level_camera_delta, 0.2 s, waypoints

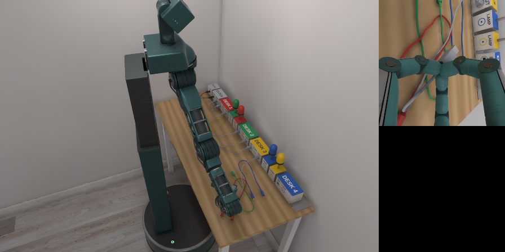R 178 1219 842, 44 56 70, 88 -41 -22, 0, tips 0 -10 137, 5 3 135, -9 5 137. Base. Camera 1287, -3 67 74, 100 4 0

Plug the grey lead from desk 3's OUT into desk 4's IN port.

R580503506499533506507t500517486i481489480m522488477 B500500500
